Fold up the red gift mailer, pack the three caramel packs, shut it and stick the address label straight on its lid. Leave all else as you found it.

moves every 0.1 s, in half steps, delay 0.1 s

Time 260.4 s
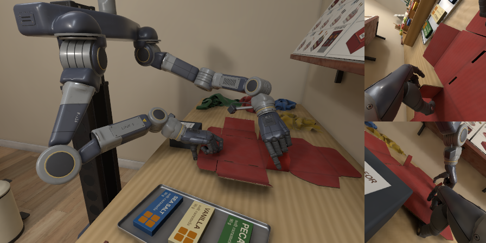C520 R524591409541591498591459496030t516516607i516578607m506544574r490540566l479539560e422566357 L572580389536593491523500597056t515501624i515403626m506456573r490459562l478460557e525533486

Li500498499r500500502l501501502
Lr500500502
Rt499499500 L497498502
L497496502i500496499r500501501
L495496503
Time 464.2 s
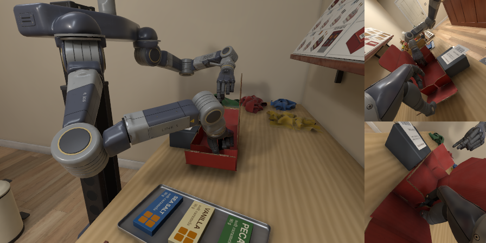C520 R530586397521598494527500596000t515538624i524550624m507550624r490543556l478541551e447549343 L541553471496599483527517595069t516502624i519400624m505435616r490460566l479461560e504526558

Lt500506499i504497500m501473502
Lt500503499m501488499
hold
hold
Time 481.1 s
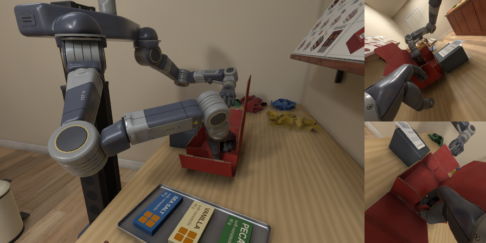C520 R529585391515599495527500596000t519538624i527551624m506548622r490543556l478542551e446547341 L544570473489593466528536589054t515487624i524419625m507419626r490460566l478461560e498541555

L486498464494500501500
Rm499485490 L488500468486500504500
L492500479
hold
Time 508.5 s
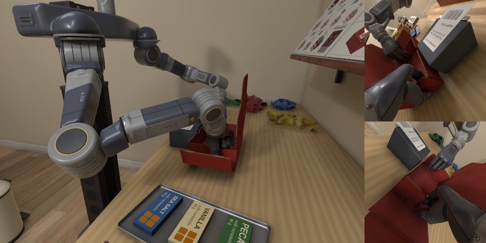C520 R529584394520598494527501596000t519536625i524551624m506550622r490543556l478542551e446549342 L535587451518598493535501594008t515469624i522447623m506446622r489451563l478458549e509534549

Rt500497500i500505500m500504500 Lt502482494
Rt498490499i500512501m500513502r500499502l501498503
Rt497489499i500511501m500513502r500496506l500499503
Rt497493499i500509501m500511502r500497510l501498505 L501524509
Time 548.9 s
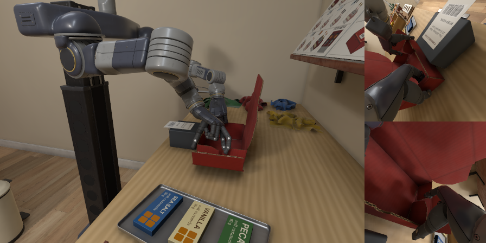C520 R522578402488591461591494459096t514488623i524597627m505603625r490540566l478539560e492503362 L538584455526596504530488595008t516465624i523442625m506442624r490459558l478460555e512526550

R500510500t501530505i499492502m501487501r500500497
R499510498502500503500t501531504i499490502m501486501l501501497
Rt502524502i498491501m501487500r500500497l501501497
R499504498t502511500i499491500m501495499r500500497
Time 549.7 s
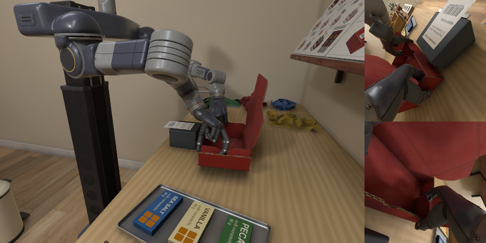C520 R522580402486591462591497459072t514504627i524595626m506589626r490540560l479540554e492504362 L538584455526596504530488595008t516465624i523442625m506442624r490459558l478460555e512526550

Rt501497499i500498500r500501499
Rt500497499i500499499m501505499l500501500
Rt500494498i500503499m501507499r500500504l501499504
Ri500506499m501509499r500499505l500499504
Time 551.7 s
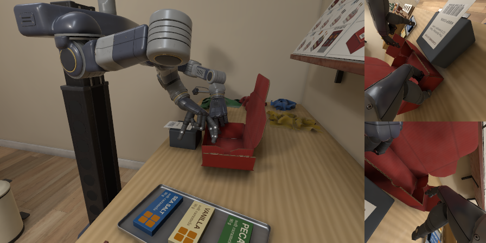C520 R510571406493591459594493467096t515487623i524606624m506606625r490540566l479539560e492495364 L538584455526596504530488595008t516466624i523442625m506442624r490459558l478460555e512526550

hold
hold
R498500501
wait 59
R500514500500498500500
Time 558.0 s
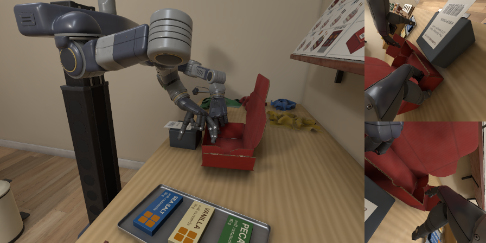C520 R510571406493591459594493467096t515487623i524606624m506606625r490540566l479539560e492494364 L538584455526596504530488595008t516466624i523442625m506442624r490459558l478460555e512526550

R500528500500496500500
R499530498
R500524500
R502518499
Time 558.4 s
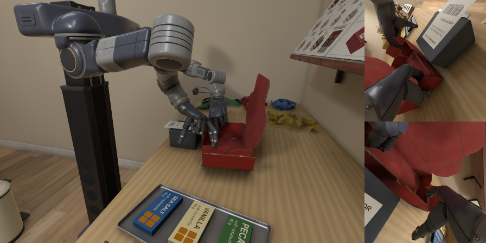C520 R511576406493591459595493469096t515487623i524606624m506606625r490540566l479539560e493497364 L538584455526596504530488595008t516466624i523442625m506442624r490459558l478460555e512526550

R504514500501500502500
R506512499
R505510497501500502500m502499501
hold
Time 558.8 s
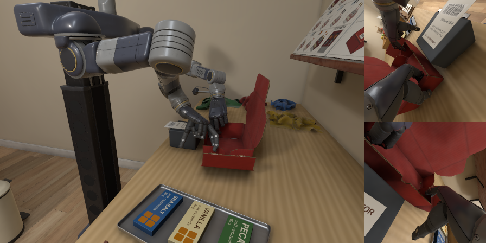C520 R512579406493591459595493469096t515487623i525606624m505608625r490540566l479539560e493500365 L538584455526596504530488595008t516466624i523442625m506442624r490459558l478460555e512526550

Rm502498501
R500502500i498499500m503497501
Re500496500
hold
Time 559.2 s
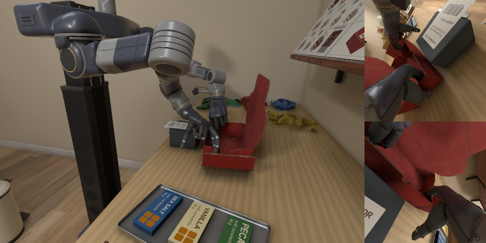C520 R513579405493591460595493469096t515487623i525606624m505607625r490540566l479539560e493500364 L538584455526596504530488595008t516466624i523442625m506442624r490459558l478460555e512526550

Rm503497500
Rm504497500
hold
Ri497500500
Ri497499500
Ri497498500
Ri497496501m505497501
Ri496494502
Ri496493502
R496502500i496492502
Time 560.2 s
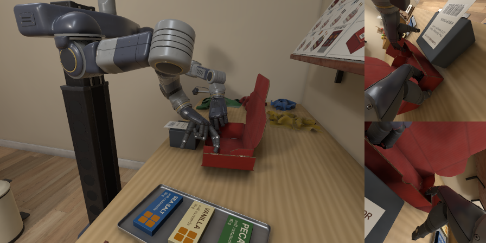C520 R513579405494591460595493469096t515487623i525605624m505606626r490540566l479539560e493499365 L538584455526596504530488595008t516466624i523442625m506442624r490459558l478460555e512526550

Ri496492502m505498500
R496502500500500504500i496492502
R496498500i495491502
R495488499m506498500
R495476499498500501500
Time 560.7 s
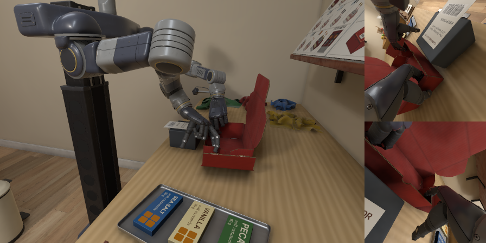C520 R513579406493591460595494469096t515487623i524600626m506606626r490540566l479539560e493499364 L538584455526596504530488595008t516466624i523442625m506442624r490459558l478460555e512526550

R501466497498500497500e496478500
R515466494498500492500m505501499e495472499
R539478484496500489500m505502499e495478499
R560492479496500489500i495497500m504503498
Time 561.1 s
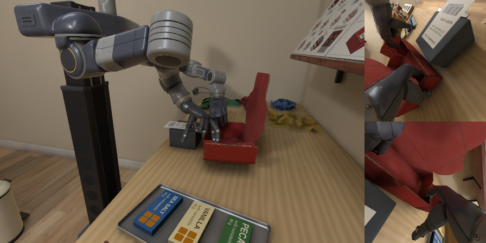C520 R514573405495591459595491469096t515487623i524596627m507603626r490540566l479539560e492495364 L538585455526597505530488595009t516466624i523442625m506442624r490459560l478460555e512526550

R564504479m504505499
R553512483498500501500
R530516487501500506500i494497501m503506499
R512516493503502510500
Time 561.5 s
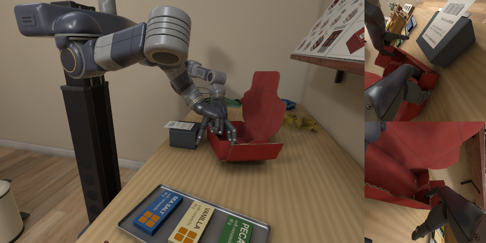C520 R527573401499591458594487470096t515487623i524595627m507604625r490540566l479539560e491494362 L538585455525597504530488595009t517465624i524440626m506442624r490459561l478460555e512527550

R502516496502502508500i494498500e502504503
R496516498500500504500i494500499m503504499
R493514500499500503500i493502499
R490514499499502503500i493502499
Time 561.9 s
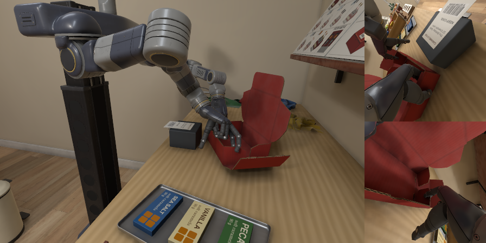C520 R529577401494591460595493469096t515487623i524596627m506606625r490540566l479539560e491495362 L538585455525597505530488595010t517466624i524440626m506442624r490459561l478460555e512526549

R488512500499502503500
R488510500
Rm505499500
Rm506497501
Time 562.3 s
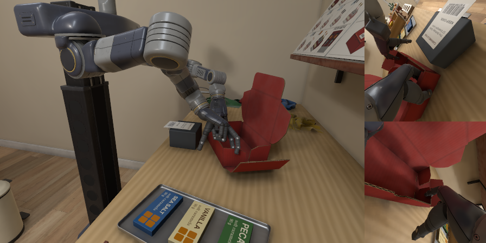C520 R528578401494591460595493469096t515487623i523601625m505611624r490540566l479539560e491496362 L538585455525597505530487595010t517466624i524440626m506442624r490458561l478460555e512526549

Rm506495501
Ri494496500m506494501
R492506498m506493501 L498502501t497495499i499505498m500501500
R486506496500502504500i495495501m507493502 L502502499r500500499
R477504492500504504500i495493502m507493502 L508502493l501500499
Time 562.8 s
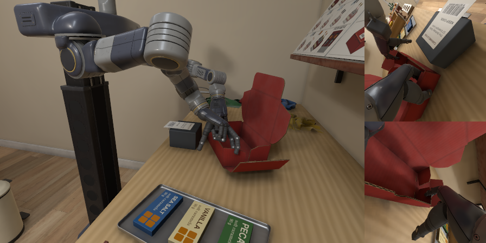C520 R527579401494591460595493469096t515487623i523601625m505610624r490540566l479539560e491497362 L538585455525597505530487595010t517466625i523441626m506443624r490458561l478460555e512526549

R471504489500506504500i495492502m507493501 L513502486498502501500r500500498
R468504489500506504500i494495501m507493501 L516502479t497494498
R463504489500508504500i494497500 L519502473l500500499
R462504490500508504500 L520502470500502500500t498492498
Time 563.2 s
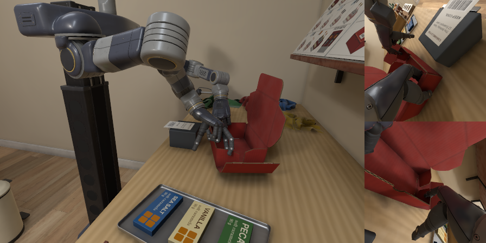C520 R522578399492591460594493466096t515487623i523597627m505605625r490540566l479539560e490497360 L541585452525597505531488594010t516468625i523442625m506443624r490458560l479460554e514527546

R464504491499508503500i494500499m508496500e499500498 L521500469
R468504493499506503500m508497500 L519500473
R475504496500504504500i494499500 L513502479497502499500
R484504496500504504500i494497501m508497500 L510502485
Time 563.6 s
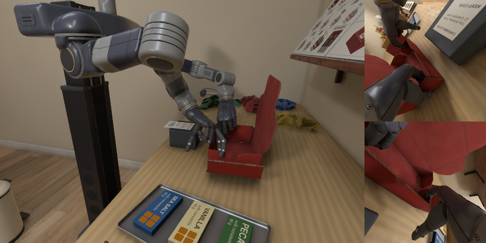C520 R516578397490592461592493461096t515487623i523598626m505606625r490540566l479539560e489497359 L545585446525597505532487594011t515469625i523443625m506443624r490458559l478460554e519527540

R492506498 Li500502500
R497508499i494499499
R499508498i494500499m508497500
R498508497i494501499
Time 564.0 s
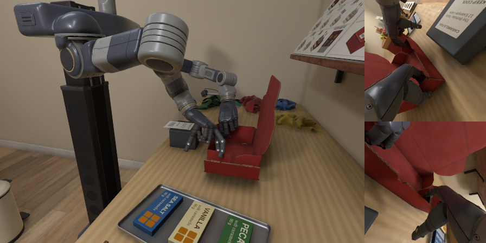C520 R516578397490592461591493460096t515487623i523597626m506606625r490540566l479539560e489497359 L546585445525597505532487594012t515470625i523443625m506443624r490458559l478460554e520527538

Ri494499500m509497500
R496506498i493498500
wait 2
R494502497512500500500i493498500 L501502502t500487497i500502499m500501500
R495498496526500497500 L502502508t500482495i499505498m500503499
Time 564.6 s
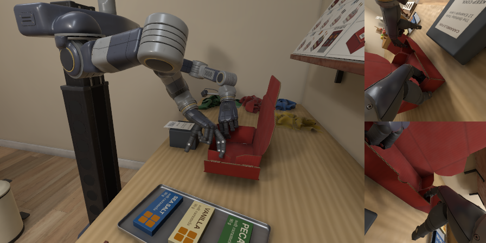C520 R516579397490592461591493460096t515487623i524597626m506606625r490540566l479539560e489497358 L546585445525597504532487594012t515470625i523443625m506443624r490458559l478460554e520527538

R494498494531500494500e452492445 L503502510t501479493i499506497m499505498r500500498l500499499
R494496497529500495500 L502502508i499507497l500499498
R495496499525500495500 Lr500500498
R495494499519500496500m505498501 L500502504t500483494m500502499
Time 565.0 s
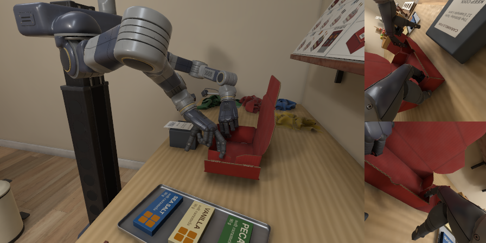C520 R516578397495598481591497459096t515487623i523596626m509605625r490540566l479539560e479496348 L547585445525597505533487594006t516466625i523445624m506446623r489456557l478459553e519527539

R494490501511500498500
R494482501i494499500m504499501 Lm500501499r500501499l501500499
R496472500
R497464499m503500500
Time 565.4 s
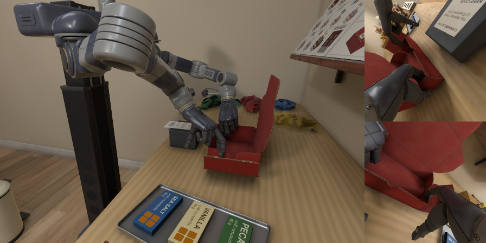C520 R516575397497599490591499459096t515487623i522596627m510605626r490540566l479539560e474495343 L547585446525597505533487594005t516465624i524445624m506446623r489456557l478459551e519527539

R497476499i495501499e496480500 Lt500485495i498507498
Ri495502499m502501499
hold
Ri496501500m501501499
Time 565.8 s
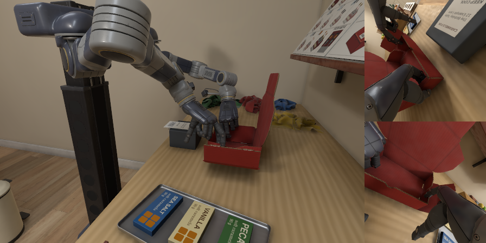C520 R516571397497599490592499460096t515487623i522596626m510605626r490540566l479539560e473492343 L547585446525597504532488594005t516463624i523443625m506444623r489456556l478459551e519527539

Rm500501500
R499510498i496501500 Lt500487495i499509496
R498524497i496502499m499501500
R496528498i497503499
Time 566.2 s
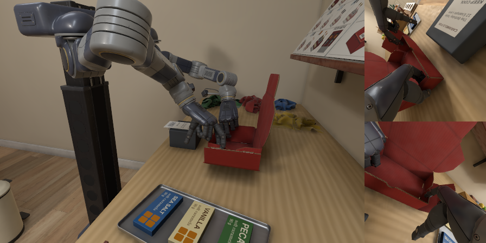C520 R516573397496599490592499460096t515487623i521598627m508606625r490540566l479539560e473493343 L547585446525597503532488594005t516464624i523443624m506444623r489456556l478459551e519527539

R496526498i498503498 Lt500486495m500502500
R496516498i498503499
Ri499502499m500499500
Ri499499500
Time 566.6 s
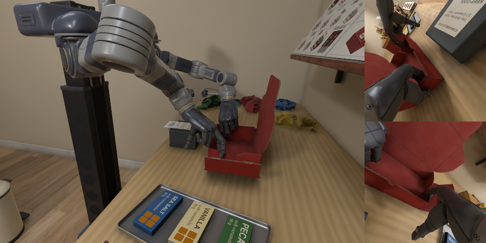C520 R516577397497599490592499460096t515487623i521600625m507608625r490540566l479539560e474496343 L547585446525597504533487594005t516465624i524444624m506445624r489456556l478459551e519527539

Ri499499500
Ri502504499m499499500
Ri502505499
Ri502505499 Lt500484495m501500500
Ri501505499
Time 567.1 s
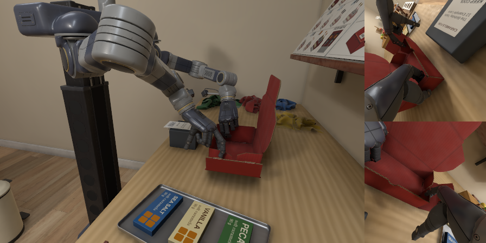C520 R516577397497599490591499460096t515487623i524603625m506606625r490540566l479539560e474496343 L547585446525597505532487594005t516465624i524444624m506445624r489456556l478459551e519527539

Ri500505498
hold
hold
Ri499501499
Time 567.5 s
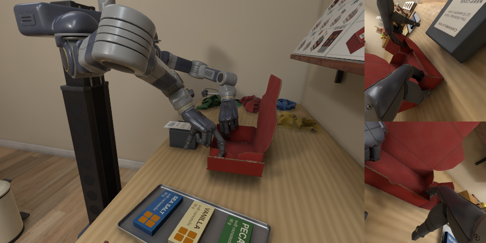C520 R516577397497599490591499459096t515487623i525607623m506606625r490540566l479539560e474496343 L547585446525597504532487594005t516464624i524444624m507445624r489456556l478459551e519527539

Ri498498500
Ri498495502
R500490500i497492503
R499480498i497490503e497482502
R497468499
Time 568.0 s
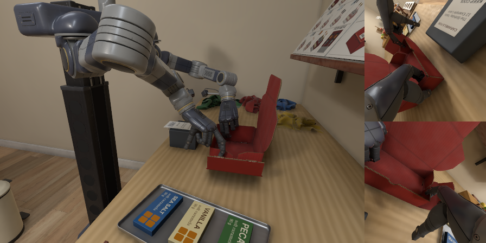C520 R516576397497599490591499459096t515487623i524604624m506606625r490540566l479539560e474496343 L547585446525597504532487594005t516464624i524444624m507444624r489456556l478459551e519527539

R497460499i498496501
R499472498 Li498510496
Ri498500500
Ri497500500
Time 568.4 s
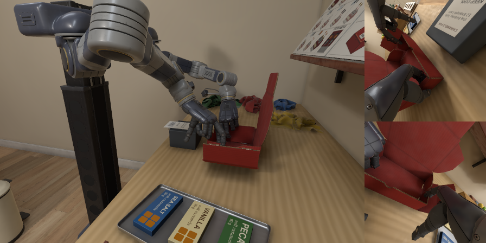C520 R516570397497599490592499460096t515487623i524596627m506606625r490540566l479539560e472492342 L547585446525597504532488594005t516463624i524443624m507443624r489456556l478459551e519527539

hold
R498500497i497501499
R499510498
R498522501i497502499
R499526503
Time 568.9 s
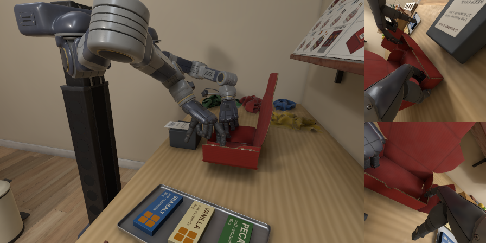C520 R516571397496599490592499460096t515487623i523595626m506606625r490540566l479539560e472492342 L547585446525597503532489594005t516463624i524443624m507443624r489456556l478459551e519527539

R500524504i498501500e513510506
R501514509i499499500e514508513
R502502511i500498501
R501490509
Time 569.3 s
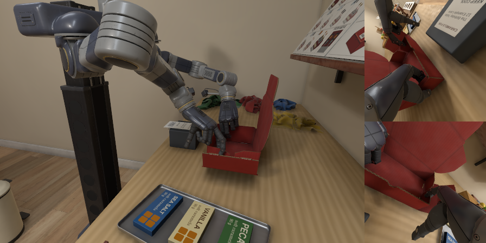C520 R516576398497599490591499459096t515487623i521597626m506606625r490540566l479539560e475495344 L547585446525597504532488594005t516464624i524444624m507444624r489456556l478459551e519527539

R500478504i501501500
R499468503i502508498
R498464504i502509498
R499476503i502508498
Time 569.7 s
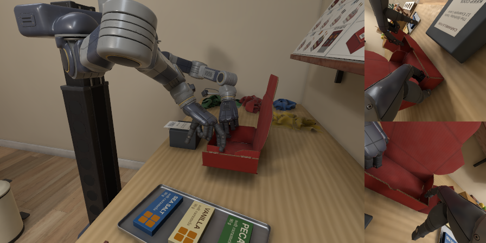C520 R516572399497599490591499459096t515487623i522598626m506606625r490540566l479539560e475493344 L547585446525597504532488594005t516464624i524444624m507444624r489456556l478459551e519527539

R498492501 Lt501485494
hold
hold
R498488501495472499500t500504501i500492501m500495500e480476489
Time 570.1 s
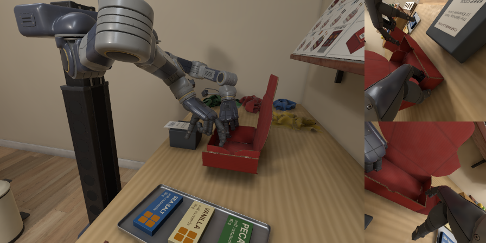C520 R516569399497599490591499459096t515487623i524606624m506606625r490540566l479539560e474492344 L547585446525597504532488594005t516464624i524444624m507444624r489456556l478459551e519527539

R498476501492444498500t500512501i500484501m500487500e452458477
R502476499492436498500t500512501i500485501m500487500e436482461
R509482495491434496500t500513500i500487500m500487500e425522451
R521490488491434496500t500513500i500487500m500487500e424534454
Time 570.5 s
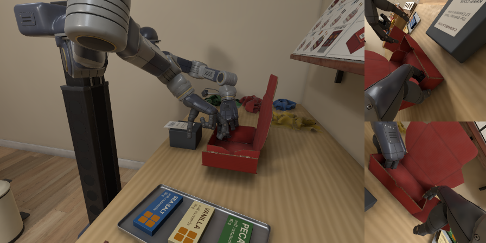C520 R517564399503599484600496498078t515499624i524590625m506594625r490540566l479539560e465487339 L547585446525597504532488594005t516464624i524444624m507444624r489456556l478459551e519527539

R529496483491434496500t500513500i500488500m500488500e429532462
R535500480491436496500t500514500i500488500m500488500e444510475
R536502479491438496500t500512500i500488500m500488500e461504485
R535502480494444497500t500510500i500489500m500488500e472512488
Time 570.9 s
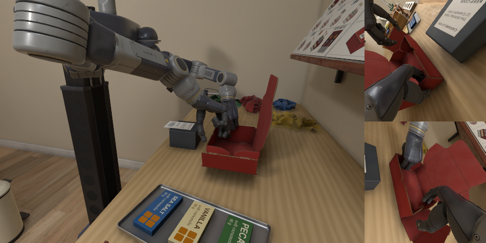C520 R525564395515597481588496547048t515514624i524575625m506579625r490540566l479539560e451492331 L547585446525597504532488594005t516464624i524444624m507444624r489456556l478459551e519527539

R529502483494448497500t500509500i500495500m500489500e488512495
R529502483494450497500t500508500i500497500m500496500e499508498
R529502483494452497500t500503500m500497500e502524496
R528502484493452495500t500503500e507566496
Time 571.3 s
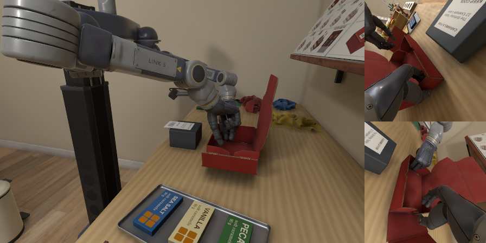C520 R532564391524596484564497577027t515525624i524567625m506568625r490540566l479539560e448494330 L547585446525597504532488594005t516464624i524444624m507444624r489456556l478459551e519527539

R529502483491446496500t500503499i500497499m500497499l500500499e512590497
R534502478489438497500t500502500i500499500m501499500l500501500e530578508 Lt502484494i498509497m499501500
R531514482492450498500t500505499i499497500m500498500r500500499l500500499e539552515
R523534491496476498500t501510498i499495499m500496499r500500497l500500498e525536511
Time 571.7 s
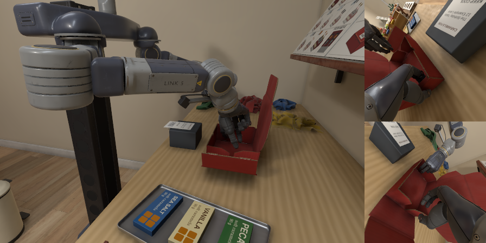C520 R540565386532594489527502596023t515528624i524565625m506566625r490540566l479539559e451509330 L547585446525597504532487594005t516464624i523444624m506444624r489456556l478459551e519527539

R514540496t500499500i500501500m500501500r500501500l500500501e517528509
R510532497t500496501r500500501l500500501e514520508
R506520499500500500500e507514505
R501508502e506506503
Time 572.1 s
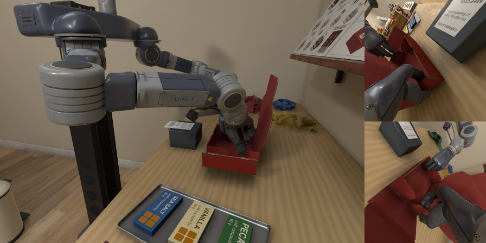C520 R543573385533594491521502598022t515529624i523565625m506566625r490540566l478539560e455515332 L547585446525597504532488594005t516464624i523444624m506444625r489456556l478459551e519527539

hold
hold
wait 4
R500496500
hold
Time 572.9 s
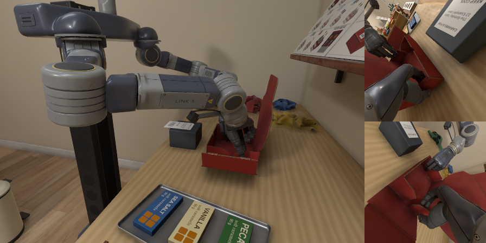C520 R544573385533594491521502598024t515527624i524566625m506567625r490540566l478539560e455516332 L547585446525597504532488594005t516464624i523444624m506444625r489456556l478459551e519527539

hold
hold
Rt500505500i500496500m500496500
hold
Rt500505500i500495500m500496500
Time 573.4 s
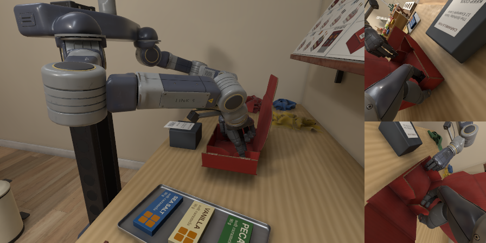C520 R544573385533594491521502598020t515529624i524564625m506565625r490540566l478539560e455516332 L547585446525597504532488594005t516464624i523444624m506444625r489456556l478459551e519527539

Rt500504500i500495500m500496500
Rt500504500i500495500m500496500
Rt500504500i500495500m500496500
Rt500504500i500495500m500496500
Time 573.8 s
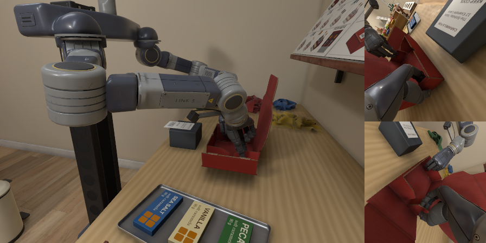C520 R544573385533594491521502598009t515535624i524558625m506560625r490540566l478539560e455516332 L547585446525597504532488594005t516464624i523444624m506444625r489456556l478459551e519527539

Rt500504500i500495500m500496500
Rt500504500i500495500m500496500
Rt500504500i500495500m500496500
R497500502t499500500i500499500m500495500
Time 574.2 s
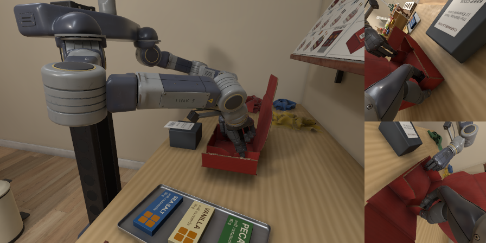C520 R544573385533594491521502598001t515538625i524553626m506556625r490540566l478539560e455516332 L547585446525597504532488594005t516464624i523444624m506444625r489456556l478459551e519527539

R498504504498498501500t500503499i499498499m500499500
R499508505t501511496i498495498m500497498r500500499l501500499
R498512508502502499500t502519493i498492497m499495496r500500497l501500497
R498514508503506498500t503522491i498489495m499492495
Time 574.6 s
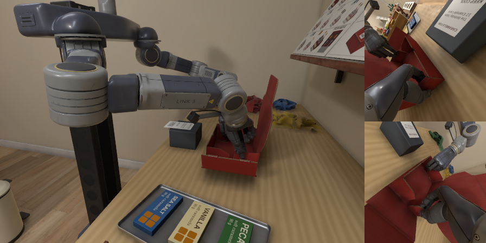C520 R544574386533594491520503598000t515539624i524553626m506554625r490540565l479539559e456516332 L547585446525597504533487594005t516465624i523445624m506444625r489456556l478459551e519527539

R498514508502506499500m499493496r500500497 Li499506498m500504498
R496514509500506496500r500500497l501500497
R493512508499506491500t502520492i496489496m500494497 Lm500502499
R491516508498506489500r500500497 Li499506497
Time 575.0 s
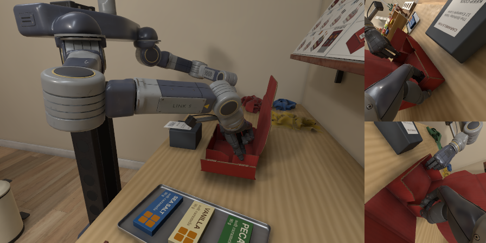C520 R544577387535593490526501597000t515540624i525552625m506552624r490540562l479539556e454518332 L547585446526597505533487594005t516465624i523445624m506446624r489456556l478459551e519527539

R488518507497502488500r500500497l500500498 Lt501482494m500501500
R487518505498500492500e486504496
hold
R493514504498498501500t506520492i497488495m499495498r500501498l500501498
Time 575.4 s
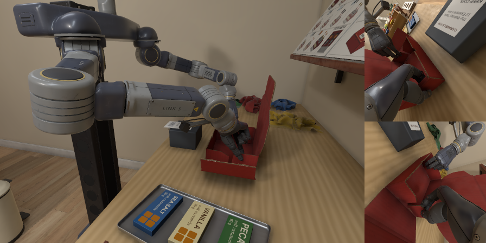C520 R543577388543590488528499596000t512540624i524552626m506553624r491540559l479539553e450519331 L547585446526597505533487594005t516465624i523445624m506445624r489456556l478459551e519527539

hold
R495512503
Rt507520492r499501499l500501499 Lt501486495i499504499m500499500
Lt500488496i499502499m500498500
Lt500490497i499501500m500497501
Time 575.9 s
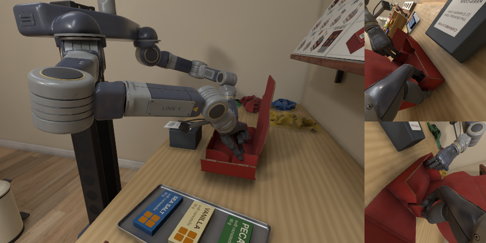C520 R543578388543589488528500596000t512540624i523552626m506553624r490541557l479541551e450518331 L547585446526597505533487594006t516466624i523445624m506445624r489456556l478459551e519527539

Rt508520492r500502499l500501500 Lt500492498i500499500m500499500r500501501l500500501
Lt500493498r500502501l500500502
Lt500494498r501502502
Lr501502503l501501502
